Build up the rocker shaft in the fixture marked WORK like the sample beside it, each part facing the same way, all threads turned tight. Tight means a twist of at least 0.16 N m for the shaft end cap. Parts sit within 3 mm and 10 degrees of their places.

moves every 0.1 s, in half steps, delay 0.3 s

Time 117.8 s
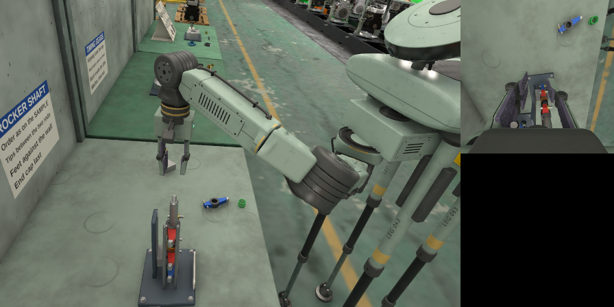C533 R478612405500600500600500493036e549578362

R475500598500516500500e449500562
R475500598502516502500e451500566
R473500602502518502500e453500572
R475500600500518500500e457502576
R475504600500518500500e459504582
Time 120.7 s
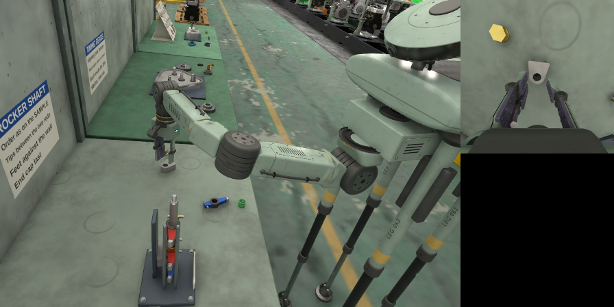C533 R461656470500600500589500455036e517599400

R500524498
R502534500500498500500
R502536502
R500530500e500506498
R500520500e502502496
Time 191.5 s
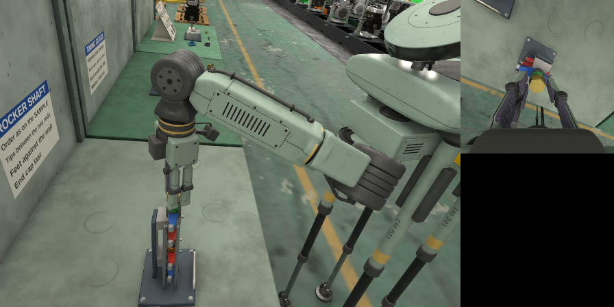C533 R485603365500600499429500571036e569571353

R500502500500386500500e502498500
R500500500498388500500e500502500
R500500500500410502500
R500500500500436502500
R500500498500466500500
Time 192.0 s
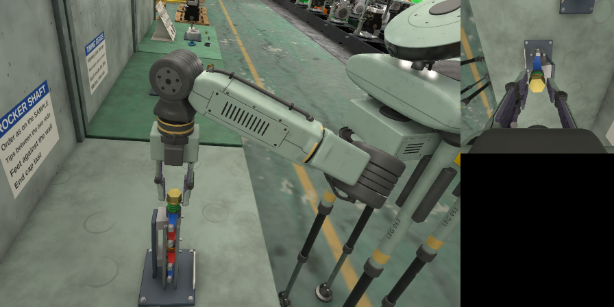C533 R485603365501600500405501470036e569571353

hold
hold
R500500502500500500500
hold
hold
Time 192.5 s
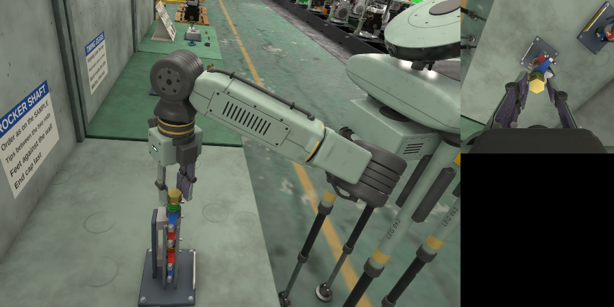C533 R485603365500600500424500435036e570570353

R500500500500500500464
hold
hold
hold
hold
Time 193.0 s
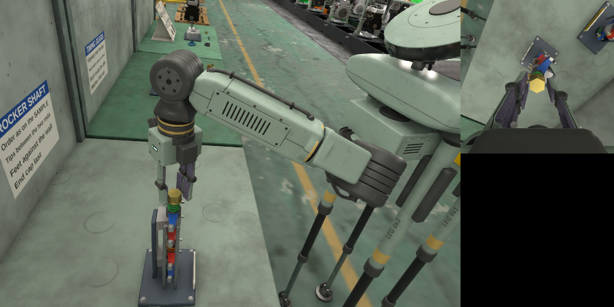C533 R485603365500600500424500435032e570570354

hold
R500502498500504500500
R500502498500522500500
R500502498500546500500e496508496
R500502500500574500500
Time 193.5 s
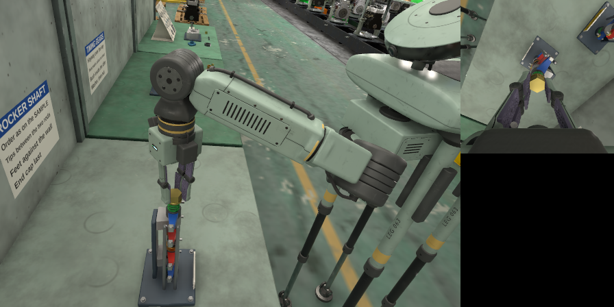C533 R485602365500600500424500435025e570570354

R500502500500594500500e492522490
R500502498500604498500
R500502498500606500500e486522492
R498502498500604500500
R498502498500604498500e488520496
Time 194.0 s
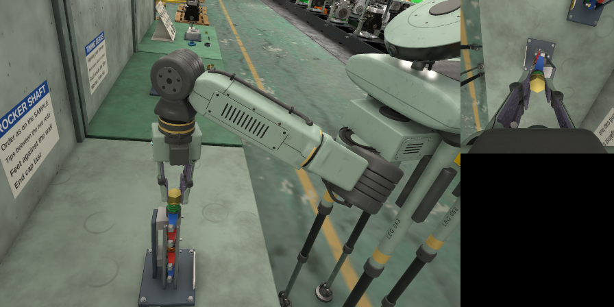C533 R485602365500600499400500492025e568575351

R498502498500606498500
R498502500500606500500e490518496
R498502500500608500500e500498500
R498502500500608500500e498494502
R498502500500604500500
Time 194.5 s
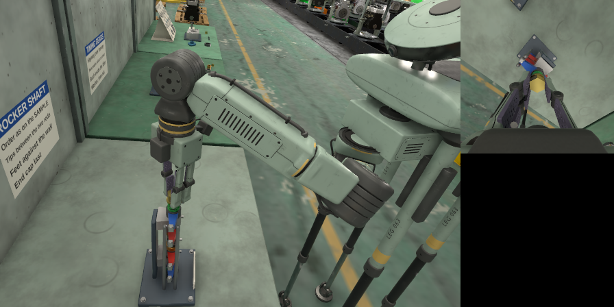C533 R485602365500600500439500580025e565580350

R498502500500606500500e498496502
R498502500500606500500e504492502
R498502500500600500500
R498502500500578500500e494510498
R498502500500548500500e504492502
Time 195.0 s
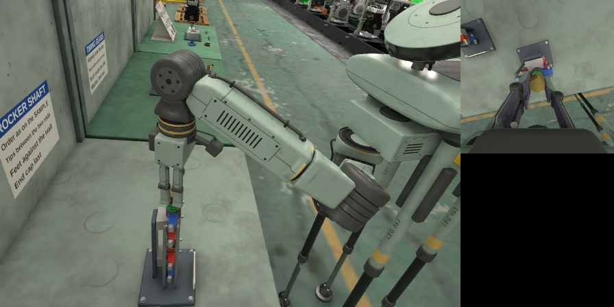C533 R485602365500600500535500594025e566579350

R498502500500538500500e508484504
R498502500500536500500
R498502500500534500500
R498502500500538500500e498506498
R498502500500564500500
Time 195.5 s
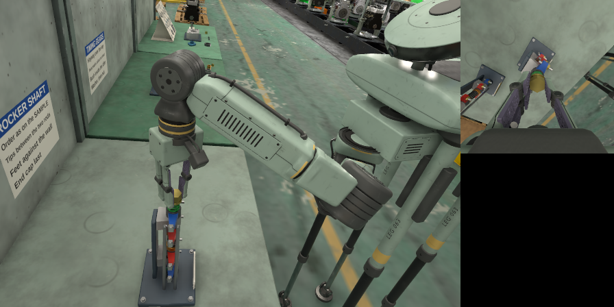C533 R485603365500600500582500558025e566579350

R498502500500592500500e500494502
R498502500500602500500e504490502
R498502500500602500500
R500502500500608500500e502498500
R500502500500606500500e504492502
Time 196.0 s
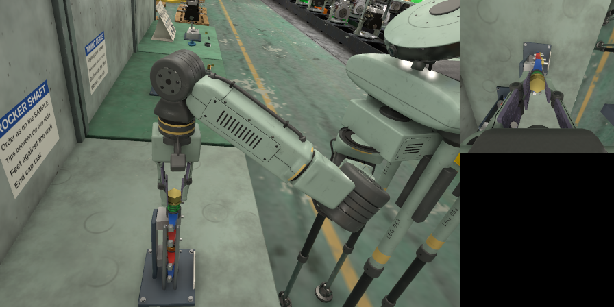C533 R485603365500600500600500500025e565579350

R500502500500606498500
R500502500500602498500e496504500
R500502500500584500500e506488502
R500502500500558500500
R500502500500532498500
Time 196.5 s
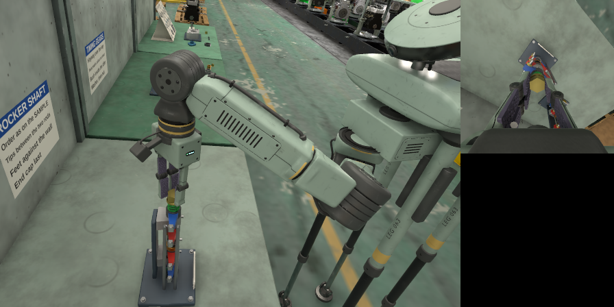C533 R485603365500600500553500415025e565580350

R500502500500510500500
hold
hold
R500502500500500500510
hold
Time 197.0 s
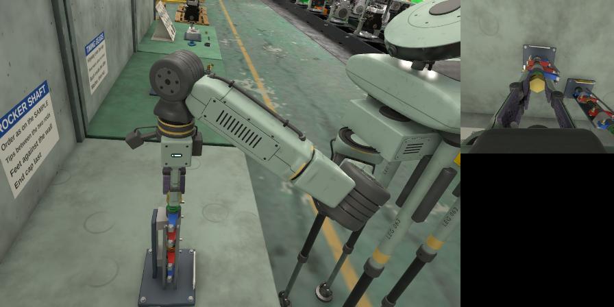C533 R485603365500600500519500402025e565580350

hold
hold
hold
hold
R500498500500486500500
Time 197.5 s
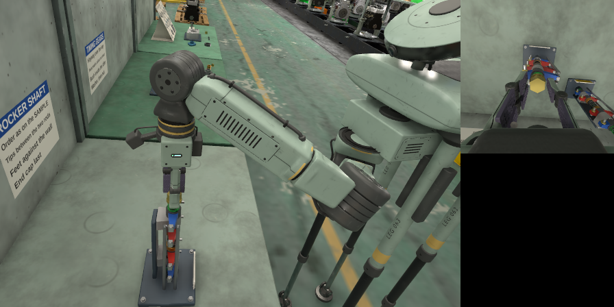C533 R485603365500600500519500402036e565580350

R500500500500464500500e506486504
R500500500500436500500
R500498500500408500500e510480506
R500500500500392500500
R500500500500386500500e512474508
R500500500500384500500
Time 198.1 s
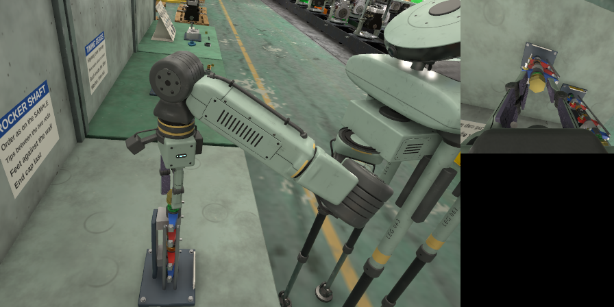C533 R485603365500600500553500415036e567577351

R500498500498384500500e514474510
R500500500500386500500
R500500500500384500500e504492504
R500500500500386502500e500504498
R500500500500386502500
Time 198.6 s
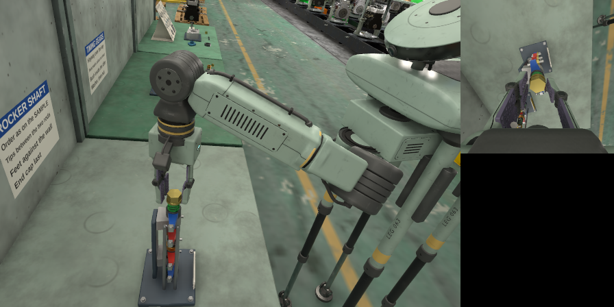C533 R485603365500600499600500507036e569571353

R500500500500388500500e502496502
R500500500500386500500e496500500
R500500500500388500500
R500500500500386500500e496504498
R500500500500386500500
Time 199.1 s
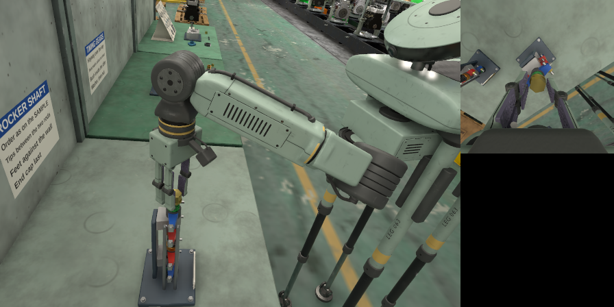C533 R485603365500600500540500592036e570571353

R500502500500384500500e496506498
R500500500500384500500
R500500500500388500500e498502500
R500500500500388500500
R500500500500384500500e498504498
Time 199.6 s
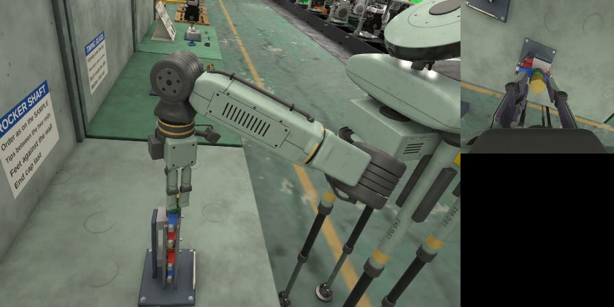C533 R485603365500600500436500577036e569571353

R500500500498386500500
R500500500498388500500e500500500
R500500500500400502500
R500500500500422502500
R500500500500450500500
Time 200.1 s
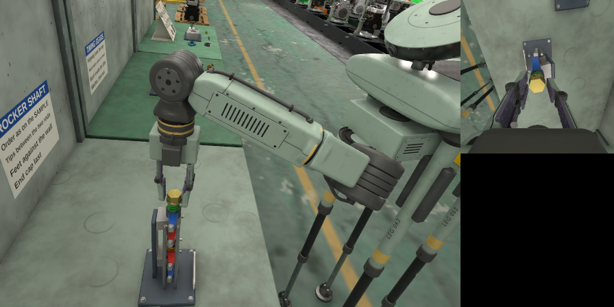C533 R485603365501600499402501480036e569571353

R500500500500478500500
R500500500
hold
hold
hold
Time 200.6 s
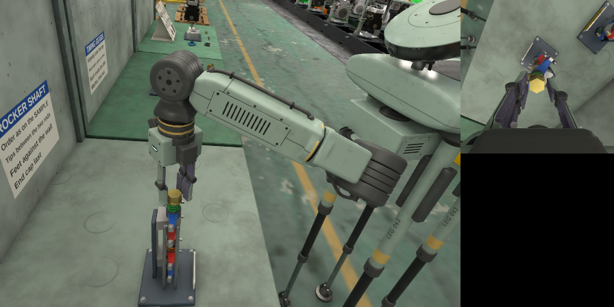C533 R485603365500600500425500434036e570569353

R500500500500500500464
hold
hold
hold
hold
hold
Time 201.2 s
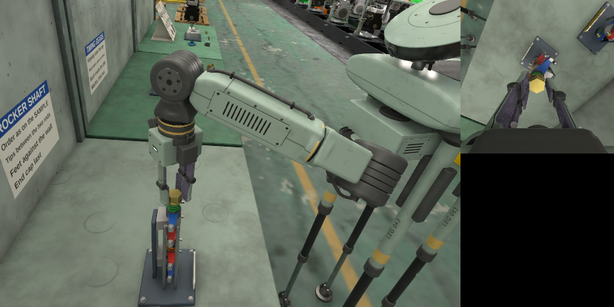C533 R485603365500600500425500434026e570569354

R500502500500504500500
R500502500500522500500
R500502500500546500500
R500502500500574500500
R498502500500596498500e488524492
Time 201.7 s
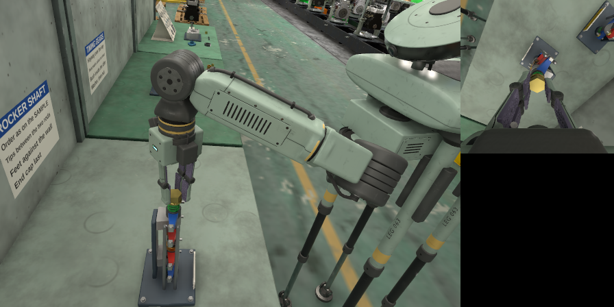C533 R485603365500600500420500440025e570570353

R498502500500604498500
R500502500500604500500e490522492
R500502500500604500500
R500502500500606498500e488522494
R498502500500606498500
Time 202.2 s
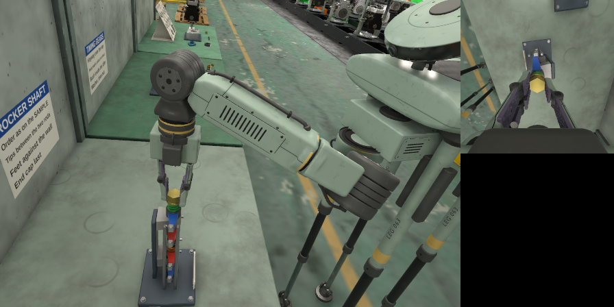C533 R485603365500600499402500521025e567576351

R498502500500604498500e492512498
R498502500500606498500e502494502
R498502500500606498500
R498502500500604498500e494512500
R498502500500606498500e500494504
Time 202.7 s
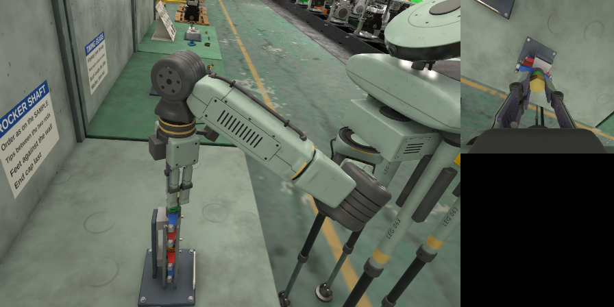C533 R485603365500600500465500594025e566579350

R498502500500604500500e504494502
R500502500500604500500
R498502500500604500500e502498500
R498502500500606500500e504492500
R498502500500604500500
